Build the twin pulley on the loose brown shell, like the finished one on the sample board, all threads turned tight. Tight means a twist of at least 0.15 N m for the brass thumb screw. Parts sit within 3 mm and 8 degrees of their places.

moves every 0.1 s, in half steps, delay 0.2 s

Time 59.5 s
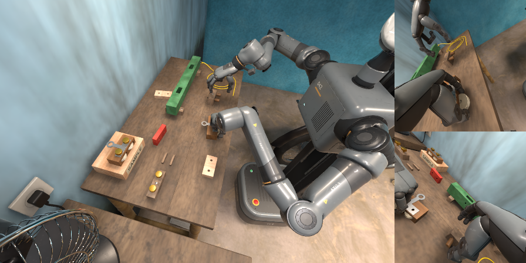C552 R537640431500600500400500503068t517504624i527589625m506589625r487540567e612610505 L536664383498600500510500400023t516481623i526428625m506456567r487458560e585639288

L502500499
L509500496501504497500
L518502495501508497500
L526506495i500499500m500500503r500501503
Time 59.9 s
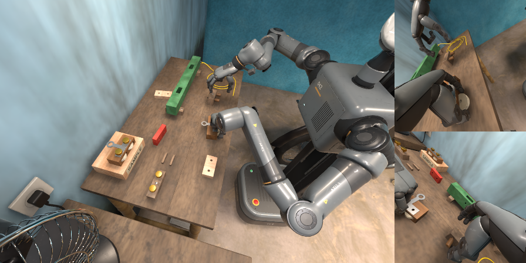C552 R537640431500600500400500503068t517504624i527589625m506589625r487540567e612610505 L537664383499600500509500400025t516482623i526426625m506456567r487458560e585639288

L528508496t501497500i500503500m500501508r500501507
L519506497t500491500i499509500
Lt500488500i499512500
Lt500489500i499511500
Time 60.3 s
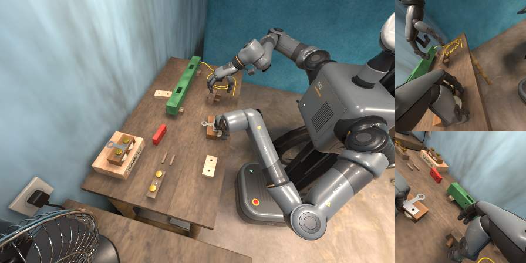C552 R537640431500600500400500503068t517504624i527589625m506589625r487540567e612610505 L542665382499600500506500400020t517479623i526429625m506457574r487459565e587640286

Lt500495500
L498498501t500498500
L496498501
L489496502t501497499i500505498m500500499
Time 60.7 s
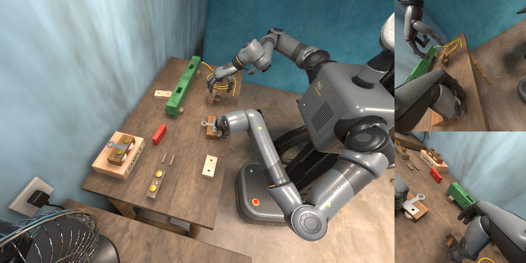C552 R537640431500600500400500503068t517504624i527589625m506589625r487540567e612610505 L542665382499600500506500400005t517470623i525439625m506457575r487459566e587640286

L485494503t500499500i500501500m500499500
L482494502t500498500i500503499
L482496502t500494499i499505498m500500498r500500498
L485496503t501489497i499511496m500500497r500500497
